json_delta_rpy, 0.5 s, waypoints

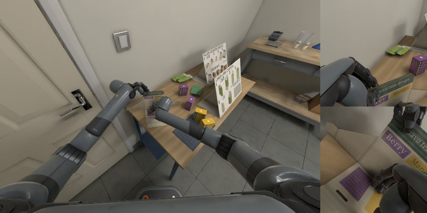R 623 -3 19, 2 -1 -100, 96 29 2, 67, tips 15 4 124, 27 89 125, 6 85 125, -16 90 121. L 680 60 150, 2 -59 -81, -100 1 -4, 0, tips 19 -47 119, 25 -61 125, 6 -59 124, -13 -57 122. Base. Camera 126 -3 639, 66 -3 -75, -4 -100 0

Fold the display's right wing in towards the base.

{"right": {"position": {"x": 2.9, "y": -2.1, "z": -8.1}, "rotation": {"roll": 0.0, "pitch": 1.4, "yaw": -0.8}, "grip": 0.71, "thumb": {"thumb_x": 2.1, "thumb_y": 0.3, "thumb_z": 0.3}, "index": {"index_x": -0.1, "index_y": 0.2, "index_z": 0.0}, "middle": {"middle_x": 0.0, "middle_y": 4.3, "middle_z": -0.3}, "ring": {"ring_x": -0.4, "ring_y": 0.6, "ring_z": 0.0}}, "left": {"position": {"x": 1.2, "y": -2.3, "z": -21.6}, "rotation": {"roll": 0.1, "pitch": 0.5, "yaw": 0.0}, "thumb": {"thumb_x": 2.5, "thumb_y": -20.2, "thumb_z": -11.1}, "index": {"index_x": -2.0, "index_y": 20.0, "index_z": -8.0}, "middle": {"middle_x": 0.0, "middle_y": 9.3, "middle_z": -3.3}, "ring": {"ring_x": 0.0, "ring_y": 6.4, "ring_z": -2.3}}}
